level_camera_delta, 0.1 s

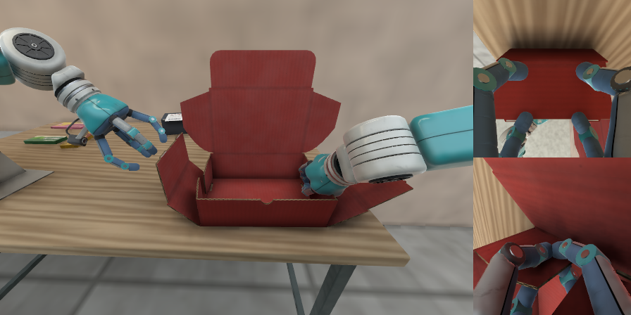R 177 253 344, -1 73 69, -69 49 -53, 2, tips 0 -7 122, 7 0 123, 0 8 122, -8 0 122. L -182 159 325, 65 76 0, -54 46 70, 62, tips 0 38 123, 38 0 123, 0 -38 124, -38 0 124. Base. Head -2 28. Camera 1066, 0 47 88, 100 0 0

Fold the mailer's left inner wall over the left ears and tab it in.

R500501500501500500498t500513492i478500485m500480487r521500485 L511538504500500491499t500500500i500500500m500500500r500500500 B500500500
